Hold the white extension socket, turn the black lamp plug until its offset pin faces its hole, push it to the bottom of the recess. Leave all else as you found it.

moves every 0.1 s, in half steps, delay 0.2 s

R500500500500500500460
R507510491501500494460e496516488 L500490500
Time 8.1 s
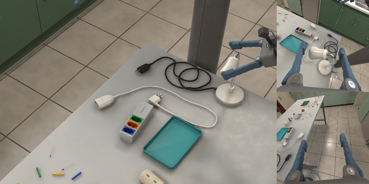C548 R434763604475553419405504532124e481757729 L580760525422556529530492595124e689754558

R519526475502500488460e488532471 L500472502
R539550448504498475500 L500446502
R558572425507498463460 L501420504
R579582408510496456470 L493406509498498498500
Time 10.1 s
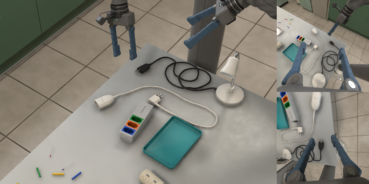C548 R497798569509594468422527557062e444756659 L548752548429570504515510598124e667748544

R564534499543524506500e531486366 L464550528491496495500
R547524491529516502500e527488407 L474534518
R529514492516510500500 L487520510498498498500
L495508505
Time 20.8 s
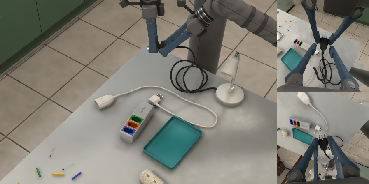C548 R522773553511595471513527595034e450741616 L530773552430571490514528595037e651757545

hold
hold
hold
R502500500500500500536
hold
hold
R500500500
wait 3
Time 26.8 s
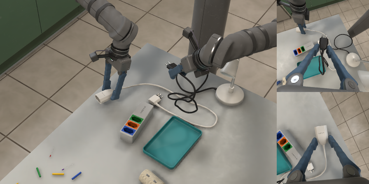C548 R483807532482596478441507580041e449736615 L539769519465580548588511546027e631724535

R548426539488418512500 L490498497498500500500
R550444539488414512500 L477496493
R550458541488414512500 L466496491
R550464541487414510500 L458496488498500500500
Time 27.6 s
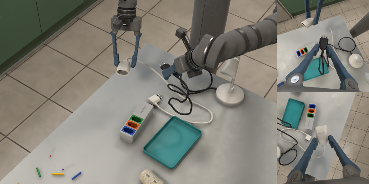C548 R497783543499590456400503508041e440724631 L533768518465581548588511545027e623722536

R546474524489434508500e492484529 L468504515
R540478508493450505500 L479506519
R535480489496468503500 L486506518
R525486480 L492504513
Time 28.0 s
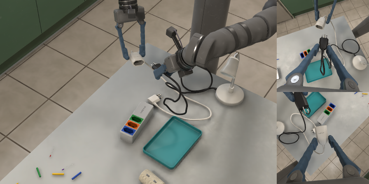C548 R505778549514587453406497466041e437722639 L526768518465581547588512545027e616721538

R515490482500494500500
hold
hold
hold
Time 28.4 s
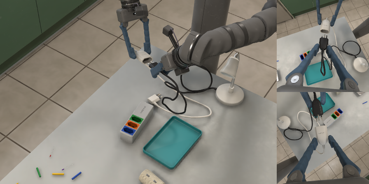C548 R510776547519587454412495453041e438721636 L525769520465581546588512545027e616722538

hold
hold
hold
hold
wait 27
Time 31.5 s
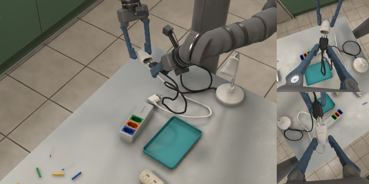C548 R510775546519586454412495453041e438721635 L525769520465581546588512545027e616722538

L493500509498502500500
L488502518496502499500
L483504525
L484506527
L485506524
L489506520
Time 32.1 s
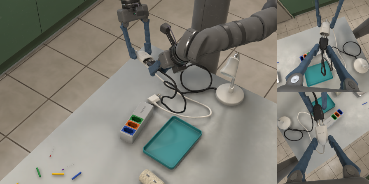C548 R510775546519587454412495453041e438721635 L523769523466582545589512544027e615722538

hold
hold
hold
hold
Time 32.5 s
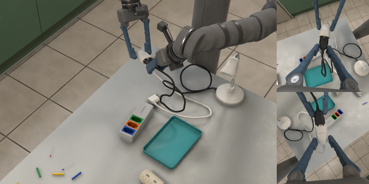C548 R510775546519587454412495453041e438721635 L521770526466582545589512544027e615723538

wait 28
L500500502502500498500
L499502504
L497502507
L495504509
L496504511
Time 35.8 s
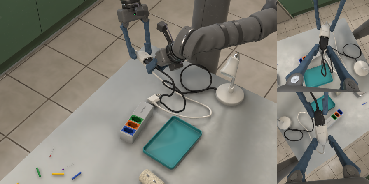C548 R510775546519587454412495453041e438721635 L521770526466582546589512545027e615723538

L494504513
R502500498 L492504515
R501498496 L492504517
R503496492 L491506520
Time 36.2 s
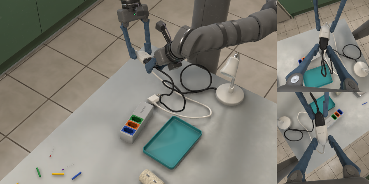C548 R510775546519587454412495453041e438721635 L520771528467582546589511545027e615724538

R504492489 L487506524
R506492487498498500500 L486508528
R506490485 L486508528
R508488483 L484508531
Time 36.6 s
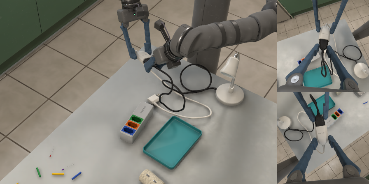C548 R510775546519587455412495453041e438721635 L519772529466583545589511545027e615725538

R509488480 L483508533
R509486478 L483510535
R509488480 L483510533
R511486478 L485508533
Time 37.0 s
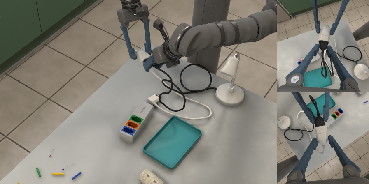C548 R510775546519588456412495453041e438721634 L519772531466583545588511545027e615725538

R511486478
hold
hold
R508490485 L489506522
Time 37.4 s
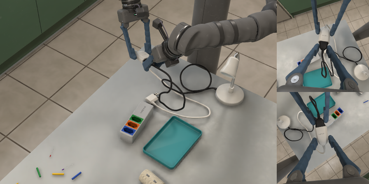C548 R510775546519588456412495453042e439721633 L518772531466583545588511545027e615725539

R504492489 L492504513
R503496493 L497502507
R502498498 L500500500
R500500502 L502500498
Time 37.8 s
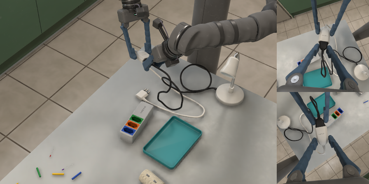C548 R510775546519588456412495453042e438721634 L518772531466583545588512545027e615725538

R499502504 L503498493
hold
hold
hold
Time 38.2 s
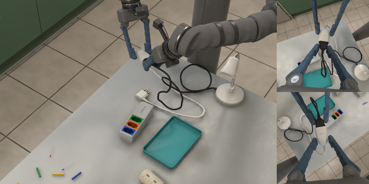C548 R510775546519587454412495453042e438721635 L518772531466582546589511545027e615725539

L503498493500500498535
hold
hold
L503498493500500500500
hold
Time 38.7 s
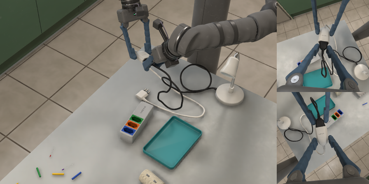C548 R510775546520586453412495453042e438721635 L518772531467582546589511544027e614725539

hold
L502498498
L508484489
L517466475
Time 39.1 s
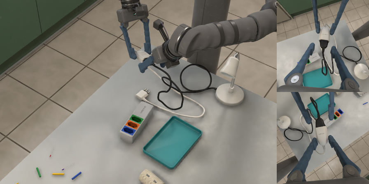C548 R510776547520587454412495452042e438721636 L519772530467582546589511545062e614725539

L530440457498500500500
R498500500500502500500 L542420441496498499500
R489498496502512498500 L554412429484494498500
R478496487504526497500 L562414424469490496500e560440483
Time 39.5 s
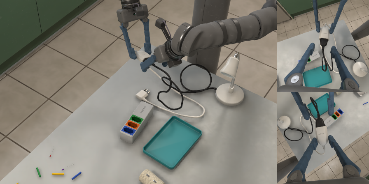C548 R510776547520587454412495452042e438721636 L521768527467582546589511544062e615722538

R460494478507546495500 L567428430457486496500
R447492469511560492500 L563444436449482495500
R438494463515572490500 L555460447453484495500
R434496461515576490500 L543472459461486496500
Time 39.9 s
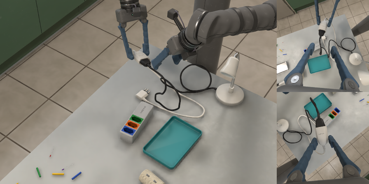C548 R507775545516587454407497462042e438721635 L530754516466588533587516547062e623712536

R434500461515576490500 L526484474475492498500
R432504461515576492500
R434510461515576492500
R434516463515578492500e519494453
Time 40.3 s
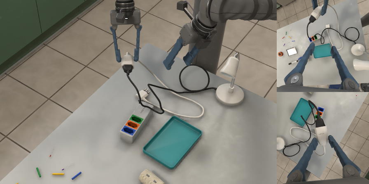C548 R497775539503590457400504501042e440721630 L538749509466594510584525549062e634707535

R434526463513578492500e520498455
R436536465513576492500
R443562468511568492500
R452586473511558492500
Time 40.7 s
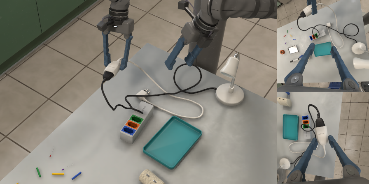C548 R487777533492594467410508543042e443720622 L538749508467594507583526549062e635707534

R465604483507540495500
R478608489504524497500
R489602496500512500500
R495594497500506500500
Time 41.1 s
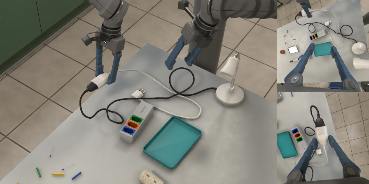C548 R479789528487596477430508571042e446725616 L538749508467594508583526549062e635707534

R498584498500504500500
R498574498
R498564500500502500500
R498552500
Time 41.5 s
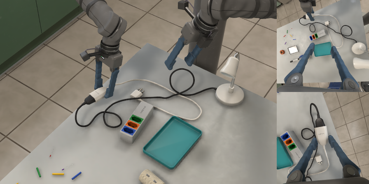C548 R477804528486597478434507574042e448733616 L538749508467594508583526549062e635707534

R500542500
R500530500500502500500
R500520500
hold
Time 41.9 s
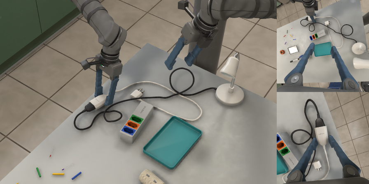C548 R477813528486597478434507575042e449737616 L538749508467594508583526549062e635707534

hold
hold
hold
R500500500500500500520
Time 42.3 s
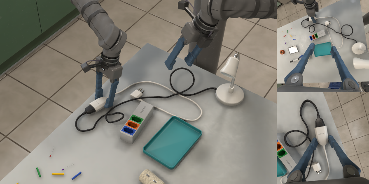C548 R477816528486597478435507576042e450739616 L538749508467594508583526549062e635707534

hold
hold
hold
hold
hold
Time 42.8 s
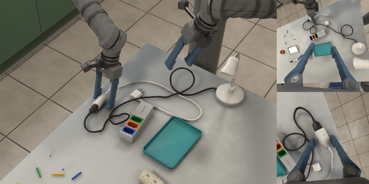C548 R477816528486597478435507576062e450739616 L538749508467594508583526549062e635707534

R500486502
R503462504
R518432515500492502500
R541406530501480504500
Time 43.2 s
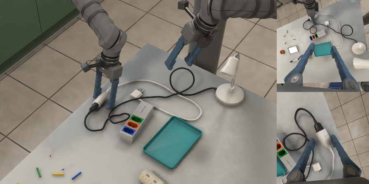C548 R477815528486597478435507576062e450739616 L538749508467594508583526549062e635707534

R569410546501464508500
R590434560503450510500
R596464561504446512500
R587484554504452512500
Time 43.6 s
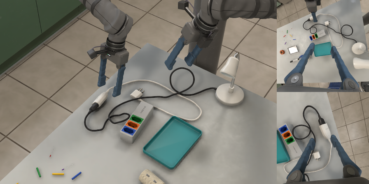C548 R482803531486596476429506570062e447732617 L538749508467594508583526549062e635707534

R562494539503464508500
hold
R516500510
hold
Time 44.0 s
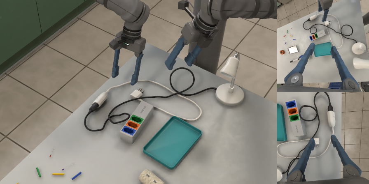C548 R496799541486596474412500547062e447729617 L538749508467594508583526549062e635707534

R502500502500498500500
hold
R500500500
R500500500500500500460
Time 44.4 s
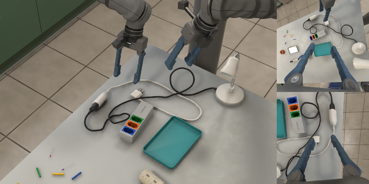C548 R498799541487596474411500545062e447729617 L538749508467594508583526549062e635707534

R500500498500500500460
R500500500500500500460
hold
R500500500500500500460
R500500500500500500470
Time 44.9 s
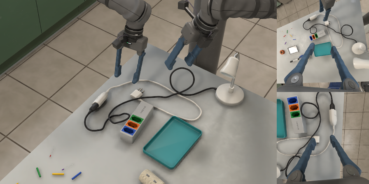C548 R497799541487596474410500545043e447729617 L538749508467594508583526549062e635707534

hold
hold
R500504500
R500516498
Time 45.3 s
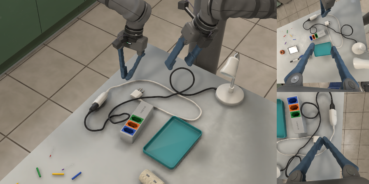C548 R497799541487596474410500545000e447729617 L538749508467594508583526549062e635707534

R500532498
R497554496
R497568496
R497574496
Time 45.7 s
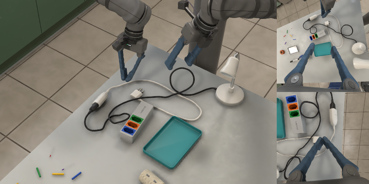C548 R497801541487596474410500545000e447730617 L538749508467594508583526549062e635707534

R497570496
R498558498
R498546498
R507528495
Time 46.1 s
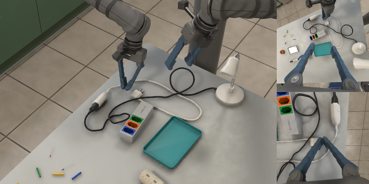C548 R497813540487596474411500545000e448735616 L538749508467594508583526549062e635707534

R519514491
R532504485
R542500482
R545500479
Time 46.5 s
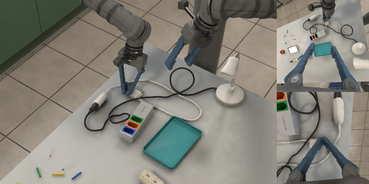C548 R498817540487596474410500545000e450739616 L538749508467594508583526549062e635707534

R549500477
R542500480
R532498485
R515488494
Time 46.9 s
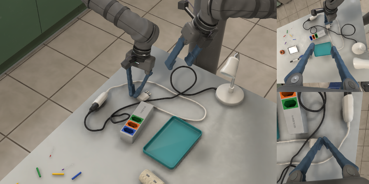C548 R506817536487596474410500545000e453740610 L538749508467594508583526549062e635707534

R500474500e495478497
R492450503
R492434503
R496444503
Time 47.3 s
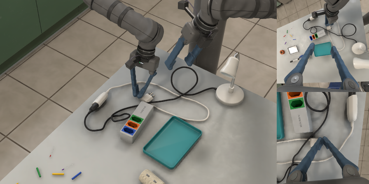C548 R508815535487596474410500545000e455739607 L538749508467594508583526549062e635707534

R498466502
hold
hold
hold
